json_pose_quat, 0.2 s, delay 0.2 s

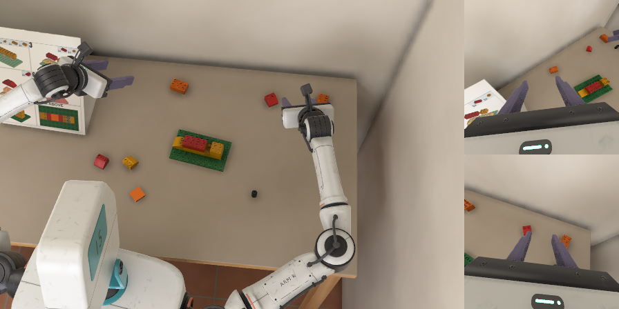R 732 -298 98, 68 26 -69, 36 -93 1, 54. L 617 176 223, 65 -24 -72, -34 -94 1, 74. Base. Camera -165 -304 1520, 43 9 -90, 24 -97 2
{"right": {"position": [0.732, -0.298, 0.098], "rotation": [0.071, -0.903, -0.171, -0.388], "gripper": 0.054}, "left": {"position": [0.617, 0.176, 0.223], "rotation": [0.069, 0.913, -0.158, 0.370], "gripper": 0.074}, "base": [0.000, 0.000, 0.000]}

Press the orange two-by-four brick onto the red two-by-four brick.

{"right": {"position": [0.790, -0.368, 0.084], "rotation": [-0.015, -0.916, 0.027, -0.401]}}
